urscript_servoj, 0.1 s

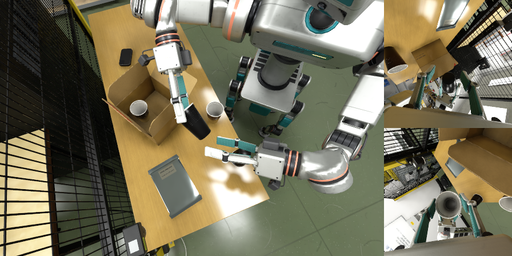R joints -45 109 113 118 -105 77 99, 680 -279 261, 63 49 -60, -63 -13 -76, 68. L joints 98 -4 -29 79 -130 91 77, 718 -156 213, 6 -94 -34, 72 -20 66, 76. Torso joints 80. Camera 881 -150 721, -34 -18 -92, -41 91 -3
servoj([-0.7940, 1.9095, 1.9690, 2.0522, -1.8340, 1.3388, 1.7343]) # right
rq_move(134) # right
servoj([1.7083, -0.0657, -0.4978, 1.3831, -2.2732, 1.5849, 1.3480]) # left
rq_move(120) # left
set_torso([0.080])

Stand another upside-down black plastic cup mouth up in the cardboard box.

servoj([-0.7595, 1.8410, 1.9783, 1.9790, -1.6904, 1.3750, 1.3642]) # right
rq_move(135) # right
servoj([1.7406, -0.0375, -0.5440, 1.3676, -2.2339, 1.5876, 1.1522]) # left
